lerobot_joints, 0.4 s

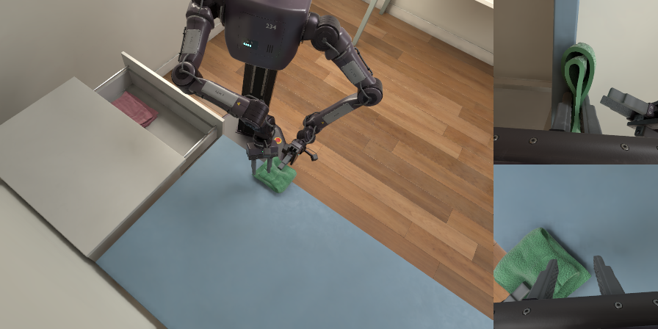R joints 69 -1 -78 77 -78 -41 130, 503 138 866, 37 18 -91, 44 -90 0, 47. L joints 13 57 -92 95 69 10 142, 422 212 786, 93 -37 1, 0 0 100, 10. Torso joints 701. Base. Camera 1100 140 1940, -49 -5 -87, -26 96 9
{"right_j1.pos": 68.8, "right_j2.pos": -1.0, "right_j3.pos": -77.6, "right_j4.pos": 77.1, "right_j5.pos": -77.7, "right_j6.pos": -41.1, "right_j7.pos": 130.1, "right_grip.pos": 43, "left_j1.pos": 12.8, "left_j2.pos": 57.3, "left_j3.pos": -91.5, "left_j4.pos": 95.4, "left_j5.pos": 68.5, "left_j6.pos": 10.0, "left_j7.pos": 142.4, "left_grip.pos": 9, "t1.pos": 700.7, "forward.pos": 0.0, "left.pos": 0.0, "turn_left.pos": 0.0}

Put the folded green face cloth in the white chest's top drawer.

{"right_j1.pos": 75.1, "right_j2.pos": 12.0, "right_j3.pos": -82.6, "right_j4.pos": 92.1, "right_j5.pos": -74.6, "right_j6.pos": -37.6, "right_j7.pos": 136.3, "right_grip.pos": 47, "left_j1.pos": 13.3, "left_j2.pos": 58.8, "left_j3.pos": -91.8, "left_j4.pos": 97.7, "left_j5.pos": 67.2, "left_j6.pos": 8.6, "left_j7.pos": 141.5, "left_grip.pos": 5, "t1.pos": 700.7, "forward.pos": -0.1, "left.pos": -0.2, "turn_left.pos": 0.0}
